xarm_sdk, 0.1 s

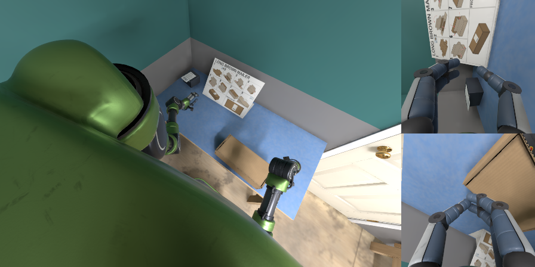R 469 -194 1041, 26 0 -97, -68 71 -18, 0, tips 0 -3 144, 12 5 146, -12 6 146. L 598 510 966, 98 -10 -17, -17 2 -99, 31, tips 0 24 145, 12 -23 146, -12 -23 146. Base. Camera 78 32 1778, 33 28 -90, 64 -77 0
right.set_servo_cartesian([468.8, -194.0, 1040.6, -169.4, 10.7, -133.9])
right.set_gripper_position(0)
right.move_thumb(0.0, -3.0, 144.4)
right.move_index(11.5, 5.4, 146.2)
right.move_middle(-11.5, 5.8, 146.4)
left.set_servo_cartesian([598.2, 510.1, 966.2, -99.9, 0.1, -96.1])
left.set_gripper_position(206)
left.move_thumb(0.0, 24.4, 145.3)
left.move_index(11.5, -23.2, 146.3)
left.move_middle(-11.5, -23.3, 146.2)
base.move(0.0, 0.0, 0.0)

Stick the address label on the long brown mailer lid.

right.set_servo_cartesian([470.2, -190.0, 1040.7, -169.3, 10.6, -133.9])
right.move_thumb(0.0, -2.6, 144.1)
right.move_index(11.5, 4.5, 145.5)
right.move_middle(-11.5, 5.2, 146.2)
left.set_servo_cartesian([599.4, 513.8, 963.3, -99.9, -0.2, -96.2])
left.set_gripper_position(211)
left.move_thumb(0.0, 24.6, 145.4)
left.move_index(11.5, -23.4, 146.3)
left.move_middle(-11.5, -23.4, 146.1)
base.move(11.2, 44.7, 0.1)
